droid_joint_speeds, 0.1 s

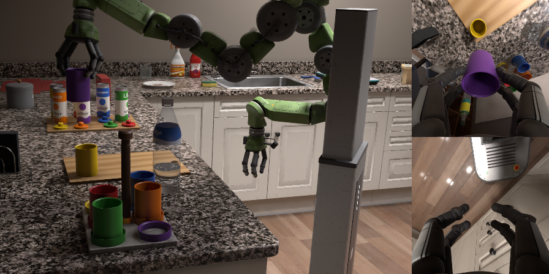R joints 1 -34 5 117 146 107 62, 246 -199 809, 0 0 -100, 12 99 0, 40, tips 18 -28 147, 18 28 146, -18 28 146, -18 -28 146. L joints 20 42 67 10 49 -154 45, 584 449 1245, -4 26 -97, -99 -14 0, 51, tips 19 34 146, 18 -33 146, -18 -34 146, -18 35 146. Torso joints 824. Base. Camera -341 1667 1471, 38 -89 -26, -92 -40 3

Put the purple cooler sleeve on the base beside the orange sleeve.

[0.00, 0.01, -0.01, -0.02, 0.02, -0.03, 0.02, 0.68, 0.000, 0.000, 0.000, 0.000, 0.000, 0.000, 0.000, 0.000, 0.000, 0.000, 0.000, 0.000, 0.51, 0.21, -0.19, 0.08, 0.10, -0.11, -0.24, 0.71, 0.000, 0.000, 0.000, 0.000, 0.000, 0.000, 0.000, 0.000, 0.000, 0.000, 0.000, 0.000, 0.008, 0.000, 0.000, 0.00]
